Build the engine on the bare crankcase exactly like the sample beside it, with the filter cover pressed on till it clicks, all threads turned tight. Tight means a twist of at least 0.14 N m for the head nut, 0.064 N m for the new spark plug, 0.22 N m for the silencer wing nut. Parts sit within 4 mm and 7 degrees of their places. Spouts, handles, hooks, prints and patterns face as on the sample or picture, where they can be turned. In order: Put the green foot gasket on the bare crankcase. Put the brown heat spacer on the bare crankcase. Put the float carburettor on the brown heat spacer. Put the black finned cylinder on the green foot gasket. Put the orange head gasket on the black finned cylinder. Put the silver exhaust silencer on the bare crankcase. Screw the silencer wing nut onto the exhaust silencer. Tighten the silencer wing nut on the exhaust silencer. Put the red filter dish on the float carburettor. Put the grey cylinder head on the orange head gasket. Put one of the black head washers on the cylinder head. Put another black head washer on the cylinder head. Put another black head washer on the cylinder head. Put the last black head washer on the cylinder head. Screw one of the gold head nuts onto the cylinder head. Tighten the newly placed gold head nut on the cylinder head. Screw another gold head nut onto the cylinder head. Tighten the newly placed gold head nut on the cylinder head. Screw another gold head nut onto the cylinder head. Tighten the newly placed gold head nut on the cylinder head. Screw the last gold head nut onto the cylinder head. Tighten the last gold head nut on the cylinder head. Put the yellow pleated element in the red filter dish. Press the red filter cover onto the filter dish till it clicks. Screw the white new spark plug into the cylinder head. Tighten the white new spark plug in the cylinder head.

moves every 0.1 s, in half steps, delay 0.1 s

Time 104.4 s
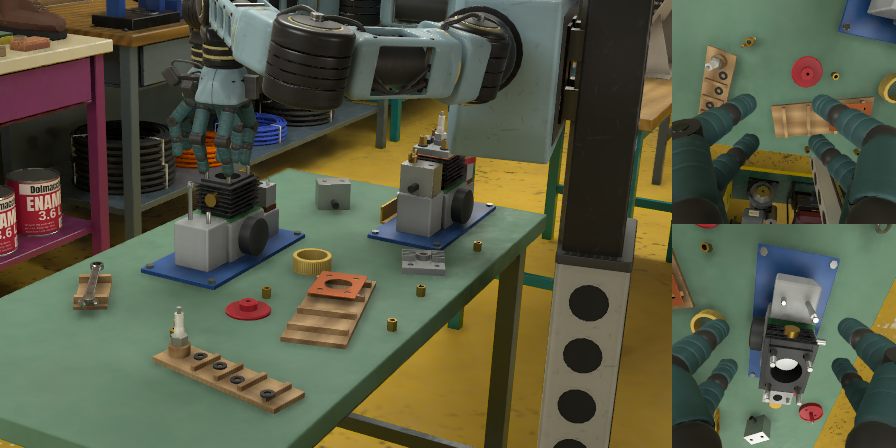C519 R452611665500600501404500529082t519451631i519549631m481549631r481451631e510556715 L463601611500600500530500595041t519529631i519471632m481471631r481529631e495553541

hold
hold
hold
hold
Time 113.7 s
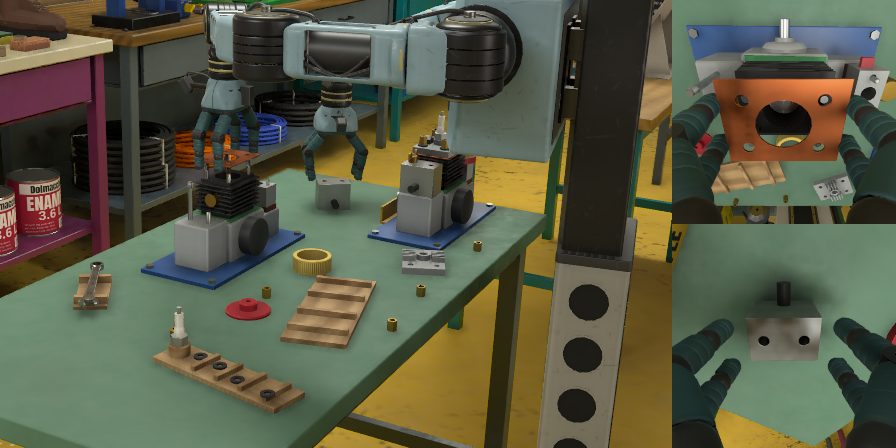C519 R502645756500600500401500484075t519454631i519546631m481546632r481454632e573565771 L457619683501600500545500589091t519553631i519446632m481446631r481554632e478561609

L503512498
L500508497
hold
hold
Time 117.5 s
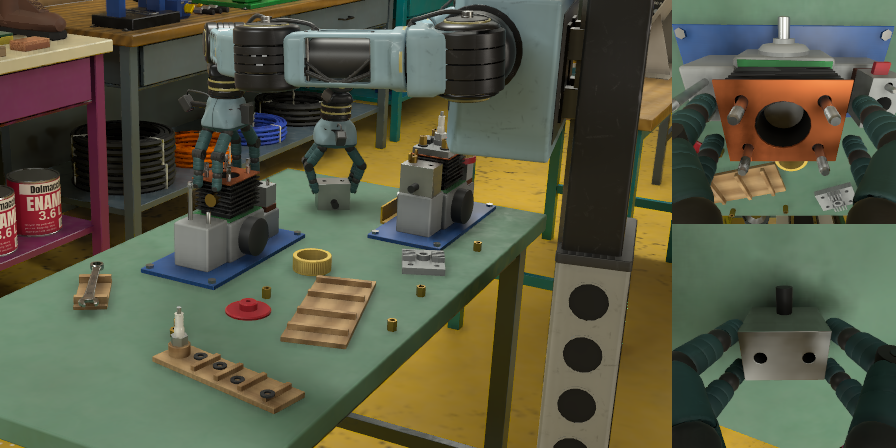C519 R502652756500600500401500484058t518464631i519538631m481537631r481463631e571567770 L457626683501600500545500589103t519560631i519440631m481440631r481559631e479564610

R502496496 L502444496
R502492496 L503444498
R502484496 L502456499
R502470499 L502474496
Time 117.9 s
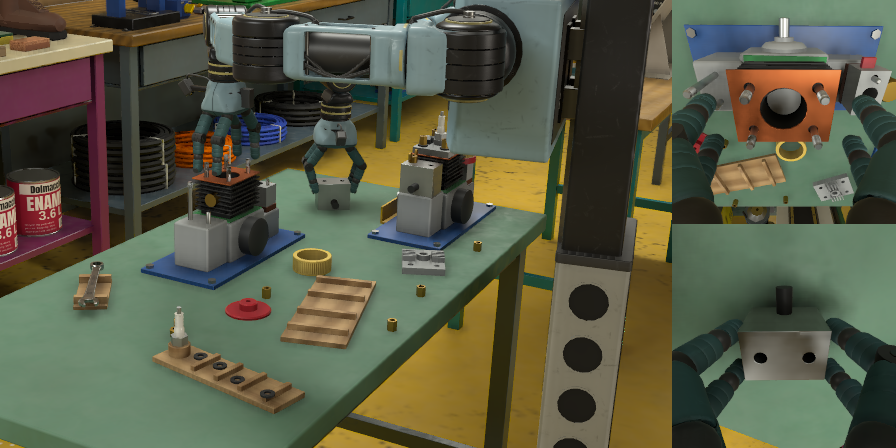C519 R502652756500600500401500484058t518464631i519538631m481537631r481463631e571567770 L457619683501600500545499589103t519560631i519440631m481440631r481559631e478561609

R502460499
R502458499
R500466497
R500478497
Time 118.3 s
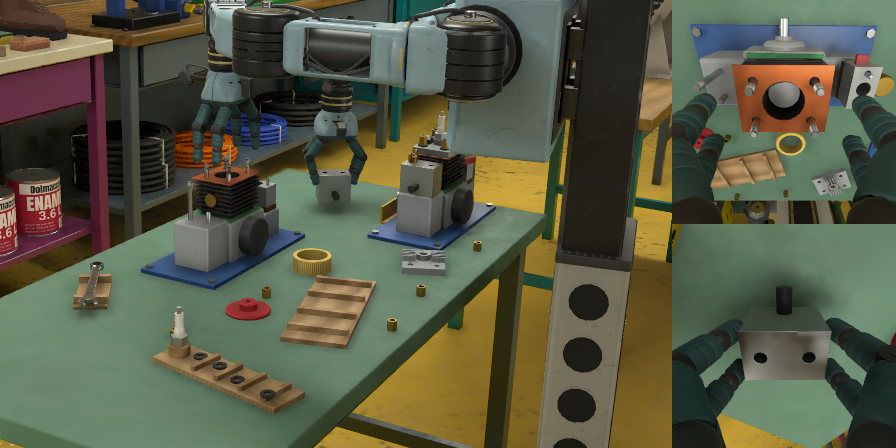C519 R502646756500600500401500484058t518464631i519538631m481537631r481463631e573566771 L457616683501600500545500589103t519560631i519440631m481440631r481559631e478559609

hold
hold
hold
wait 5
R500484497 L504488495t500488500i500511500m500512500r500488500
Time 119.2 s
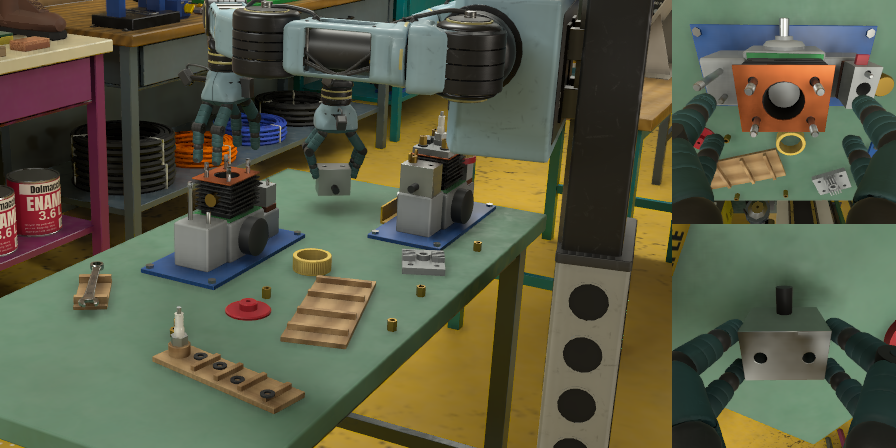C519 R502644756500600500401500484058t518464631i519538631m481537631r481463631e573565771 L457616683501600500545500589103t519560631i519440631m481440631r481559631e478559609

R500468493500502500500e496490501 L503478490500494500500
R493442480500504500500e493484500 L501468477501482502500t500488500i500511500m500512500r500488500
R484422465500506500500e483480500 L498468460504466502500t500489500i500510500m500511500r500488500
R469406441500510500500 L494476435505446504500t500488500i500511500m500512500r500488500
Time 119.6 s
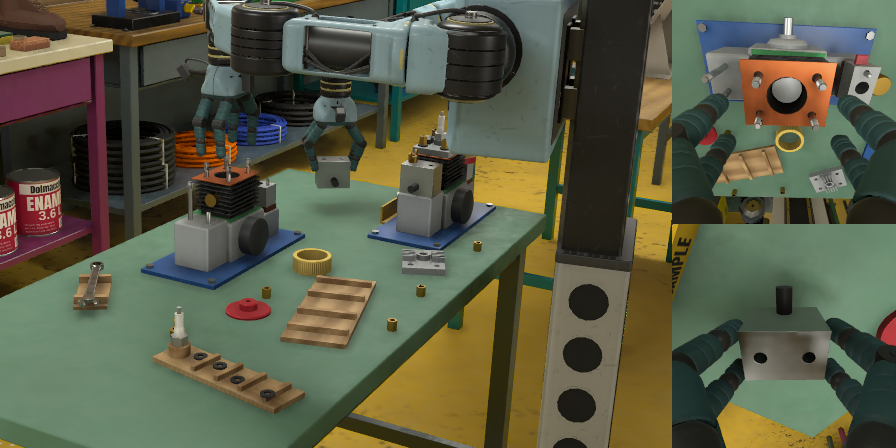C519 R501639755500600500401500486058t518464631i519538631m481537631r481463631e573564771 L457612681501600500540499592080t519547631i519451631m481452631r481548631e478558608

R454400417500516500500 L491488414507428502500t500488500i500511500m500512500r500488500
R443404396502520499500 L490504398508412501500t500488500i500510500m500511500r500488500
R437414385502522499500 L487518388511402502500t500488500i500511500m500512500r500488500
R434426377500522500500 L488530382513396500500t500488500i500511500m500512500r500488500
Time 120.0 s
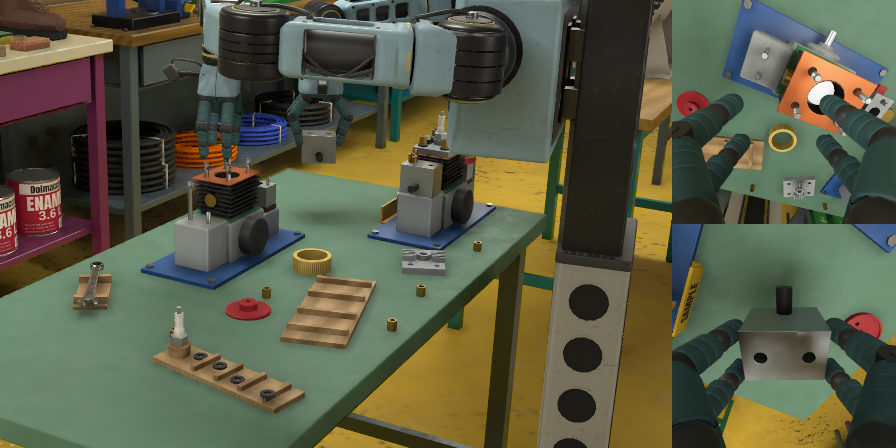C519 R493623741500600500400500495058t518464631i519538631m481537631r481463631e566561770 L455611668498600505499495600054t519533631i519463632m481464631r481534631e475557593

R433432375498522501500 L490540378513392498500t500495500i500512500m500512500r500489500
R431440372498524501500e384476447 L490546378515392497500t500495500i500511500m500506500r500495500e526518377
R429444371498524501500e385474436 L490552378515392494500i500506500m500505500r500496500
R428448369501524502500e385472421 L488552380517394493500t500497499i500504499m500504499r500497499
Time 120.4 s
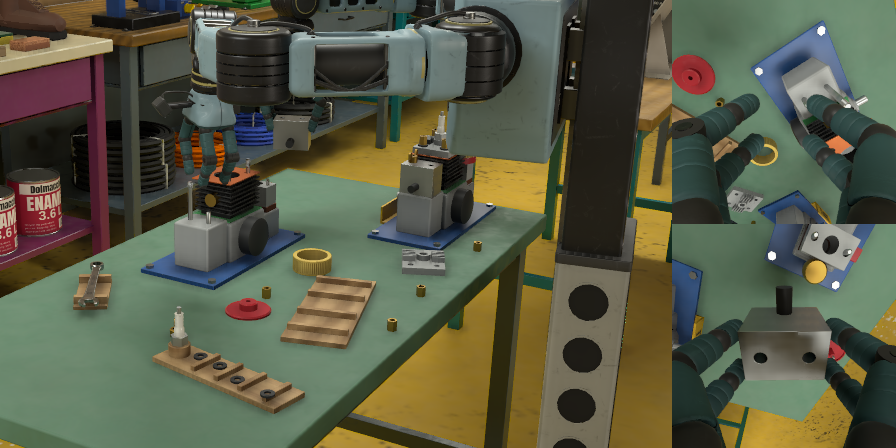C519 R481612721501600500400501508058t518464631i519538631m481537631r481463631e547558764 L452618648494599511441487580033t519524631i519475632m481476631r481524631e478560571

R427452367501524502500e393474412 L488554380518394491500t500492498i500511497m500513497r500488497
R429456366500526503500 L489556381520394490500t500499500i500502500m500501500r500499500
R429460366500526503500 L489560381520396490500
R429468366498526501500 L490564386520398487500i500496501
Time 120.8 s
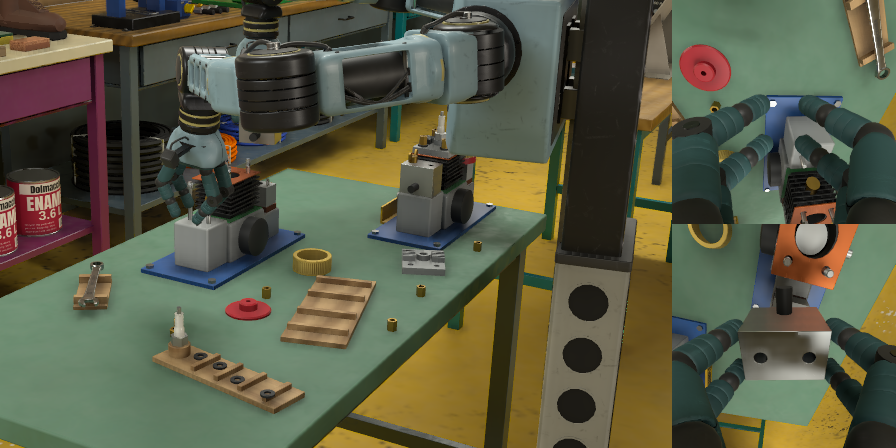C519 R466604696501600501403500525058t518464631i519538631m481537631r481463631e524552746 L449628626490598518404486522023t519520631i519480631m481481631r481519630e489564548

R427476367498526501500 L491566390520402487500t500502500
R427492367500524503500 L491570400520410487500t500501500
R430510375500524503500e446504353 L492572409518422487500
R444538397500520503500e463516373 L494570428514436489500
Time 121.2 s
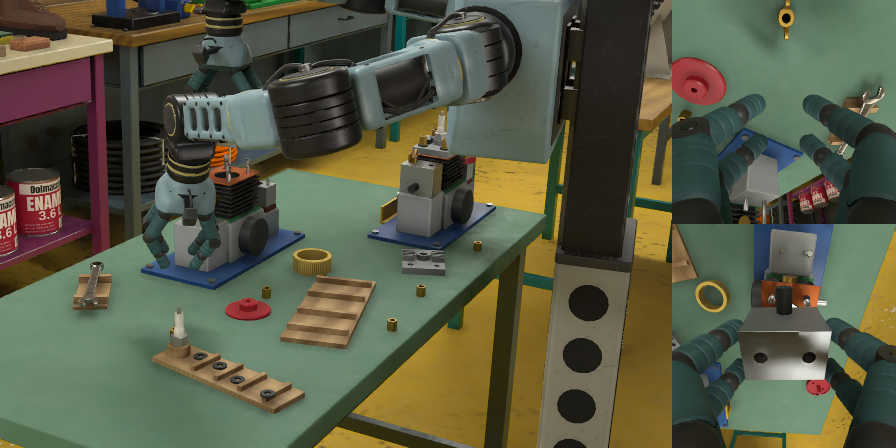C519 R455601677501600500407501537058t518464631i519538631m481537631r481463631e514552729 L447639610486596523404493473028t519522631i519478631m481478631r481522631e497566539

R458556426500514503500e480526403 L496566444511452492500
R476560461498508504500e488530444 L498552467506470495500
R489548486e497522475 L501538484503484498500
R497530500e500512493 L504522495
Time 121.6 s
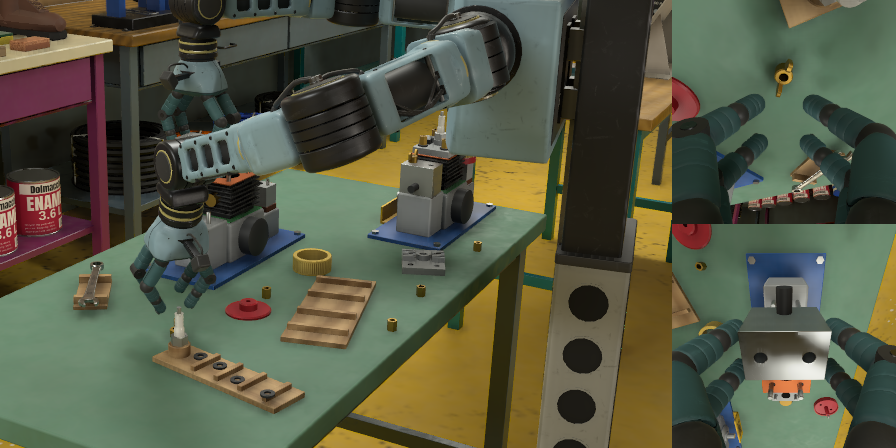C519 R447611664501600500411501545058t518464631i519538631m481537631r481463631e509556710 L445650601485596525415500448028t519522631i519478631m481478631r481522631e502568535

Re500506497
hold
hold
R504498502
